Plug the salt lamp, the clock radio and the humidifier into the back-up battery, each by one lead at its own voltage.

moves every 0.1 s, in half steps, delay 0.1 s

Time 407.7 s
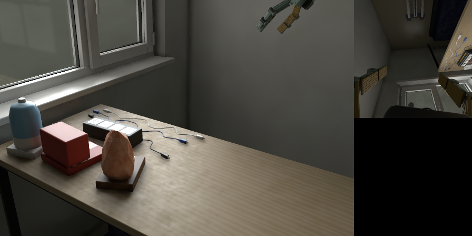C524 R602566644449580531431484429176e676391577

hold
B503500500
B512500500
B525500500
B537500500
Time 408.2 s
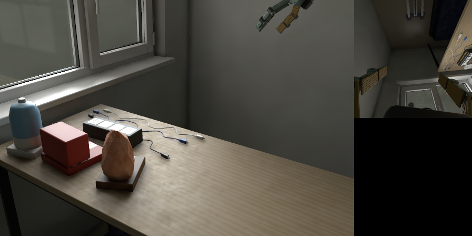C524 R599565647449580532432484429176e672391580

B547500500
B555500500
B560500500
B563500500
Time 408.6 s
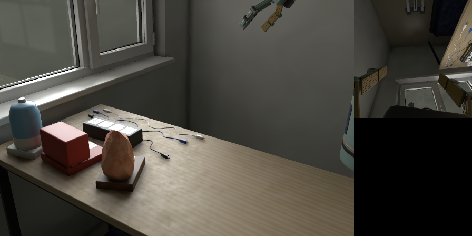C524 R581566659449580531432484429176e654391592

B563500500
B560500500
B555500500
B547500500
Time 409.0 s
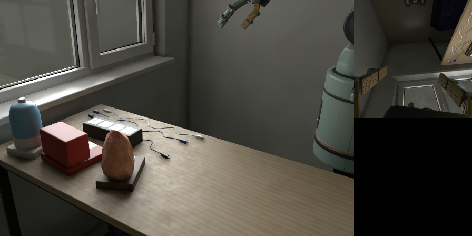C524 R560566673449580531431484429176e633391606

B537500500
B526500500
B513500500
hold
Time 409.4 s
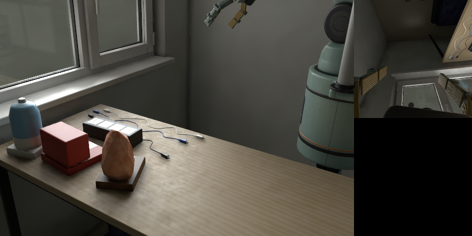C524 R550566680449580531431484429176e624391613

hold
hold
hold
hold
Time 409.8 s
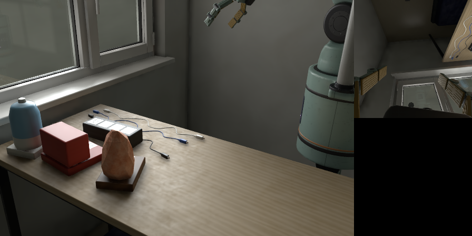C524 R550566680449580531431484429176e624391613

R500500500500502500491
R499502498496508501500
R496504493490516501482
R489508487484528501500
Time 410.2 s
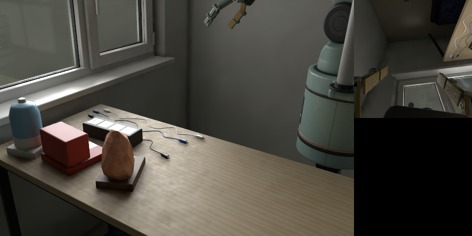C524 R550566679450580532429482432164e624391613

R482514479477538501491
R471522465473546501500
R464530455468550500490
R459534448468548500500
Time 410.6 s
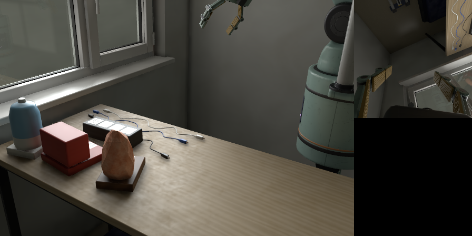C524 R546569674458585531413472459146e619392610

R460532450470544500500
R459534446470544500491
R452540440470546500500
R452544438474544498490
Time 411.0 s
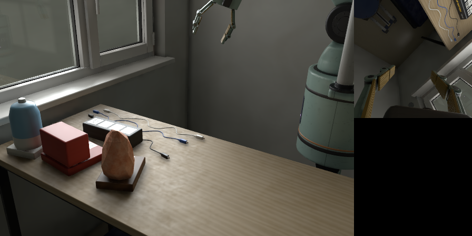C524 R536576662469592523405468504130e606395609

R458540445480536496500
R464534451486530496500
R468530456487528498500
R467530454487532498491
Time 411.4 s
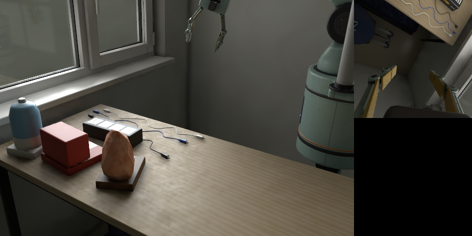C524 R529582654477595520408472528121e598398608

R458538445482542496500
R445546432478552493491
R439550428476558491500
R442548429476560491491
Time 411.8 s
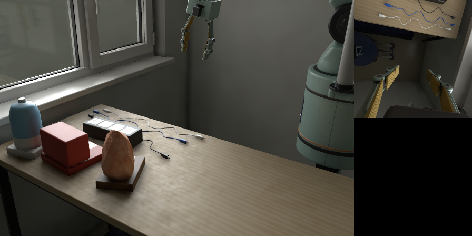C524 R518592640489599513426483565103e580405606

R443546431477558493500
R443546431477558493490
R445546432476558491500
R444544435477560489490
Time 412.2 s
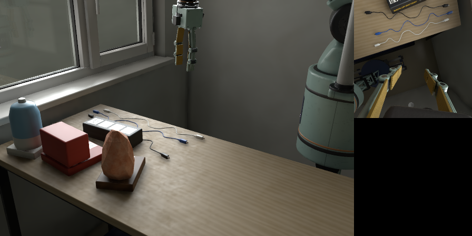C524 R507600628498600503455497589085e568412605

R444542435477560489500
R446542436479560488490
R447542438478558486500
R446540440480558486490
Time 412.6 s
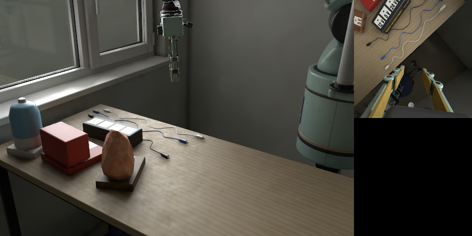C524 R495610612508599487503513599066e549427604

R449538443480560484500
R453536442479560482491
R452536447480558479500
R453536448480558479491
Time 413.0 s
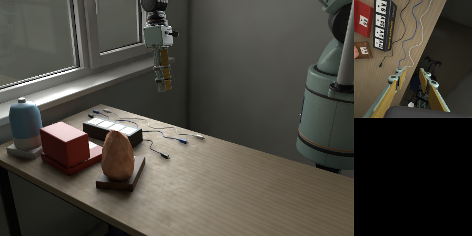C524 R486617601513596473541519589048e539436605

R458534451480558477500
R462530456481558475490
R463526460481556475500
R467524465481554475500
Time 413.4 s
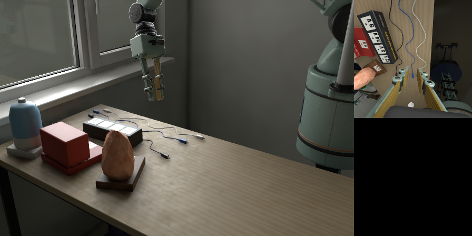C524 R476624590517588455580514559030e527453608

R475520475481550475500
R481514481482544477500
R490508489485536482500
R493504498489526487500
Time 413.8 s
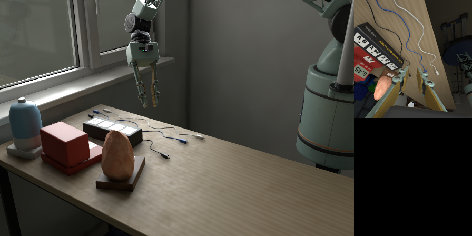C524 R472627585517580443594504533030e522461612

R499500503491516492500
R499500503495508498500
R500500500497504499500
R500500500
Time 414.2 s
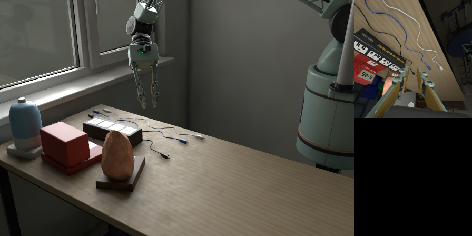C524 R472627584515577438597500523030e522464616

hold
hold
hold
R501502485497492499500
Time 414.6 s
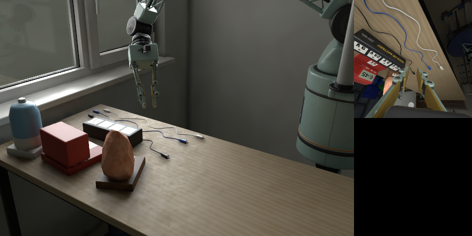C524 R472627585515577438597500523030e522464616

R501504466493484498500
R500512439490474497500
R502514419490468497500
R501518398490464495500
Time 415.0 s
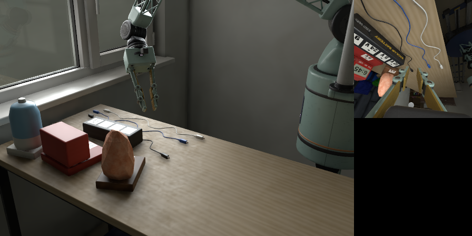C524 R472629576524573437593500536030e518469612

R504524387490460495500
R503530391490462495500
R503532404490466495500
R502536432490472495500
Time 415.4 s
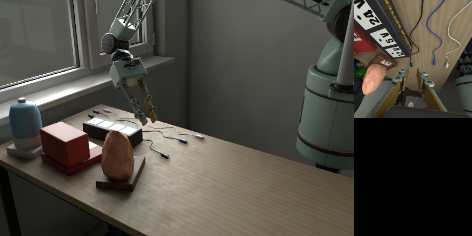C524 R473634552546568443578499562030e506484591

R502538455492480494500
R501530478
R501518491496498499500
hold
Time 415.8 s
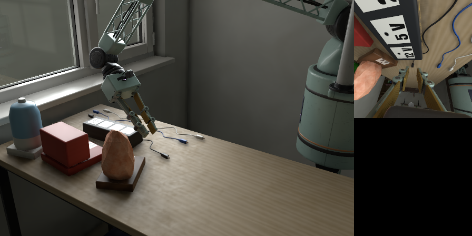C524 R473640545554564446571499570030e501494585

R499504503
hold
hold
R514506485
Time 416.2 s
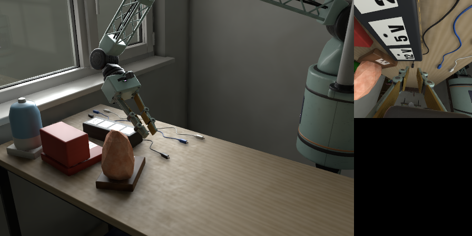C524 R473641546553564445572500570030e501494585

R530514469
R543526454
R546534450502500499495
R541540454
